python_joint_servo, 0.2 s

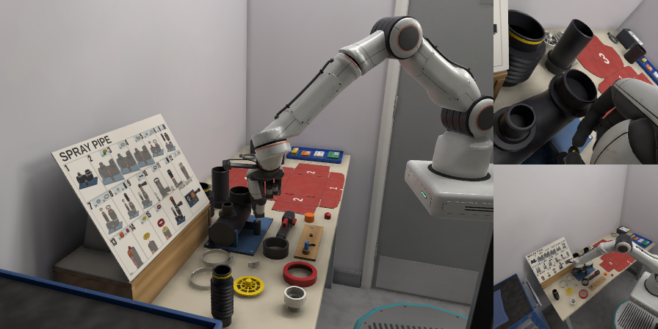R joints -24 48 85 -62 76 104, 663 126 73, -3 -1 -100, 21 -98 1, 1, tips 25 50 155, 26 82 157, 9 64 92, -15 60 82, -31 58 75. Torso joints 568. Base. Camera 573 1182 586, 11 -94 -32, -99 -12 1
arm.servo_j([-0.426, 0.834, 1.491, -1.083, 1.320, 1.821])
arm.gripper.move(0.001)
arm.move_thumb(0.025, 0.050, 0.155)
arm.move_index(0.026, 0.082, 0.157)
arm.move_middle(0.009, 0.064, 0.092)
arm.move_ring(-0.015, 0.060, 0.082)
arm.move_little(-0.031, 0.058, 0.075)
torso.move(0.568)
base.move(0.000, 0.000, 0.000)

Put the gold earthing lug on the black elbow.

arm.servo_j([-0.427, 0.835, 1.489, -1.083, 1.324, 1.818])
arm.gripper.move(0.000)
arm.move_thumb(0.025, 0.054, 0.153)
arm.move_index(0.027, 0.078, 0.155)
arm.move_middle(0.009, 0.063, 0.092)
arm.move_little(-0.030, 0.058, 0.075)
